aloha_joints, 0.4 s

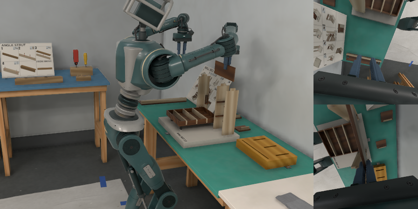R joints 109 8 -92 65 -73 99 -31, 515 -15 368, 0 0 -100, 100 -1 0, 5. L joints 115 66 -88 105 -73 111 -49, 399 330 390, 0 0 -100, -100 2 0, 24. Torso joints 407. Base. Camera -489 -1543 744, 35 88 -32, 93 -35 3
[2.004, 1.145, -1.528, 1.825, -1.271, 1.944, -0.847, 0.22, 1.907, 0.148, -1.599, 1.141, -1.276, 1.732, -0.547, 0.05, 0.407, 0.000, 0.000, 0.000]

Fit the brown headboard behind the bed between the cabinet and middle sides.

[2.004, 1.145, -1.528, 1.826, -1.271, 1.944, -0.846, 0.22, 1.888, 0.071, -1.596, 1.146, -1.278, 1.698, -0.469, 0.00, 0.407, 0.000, 0.000, 0.000]
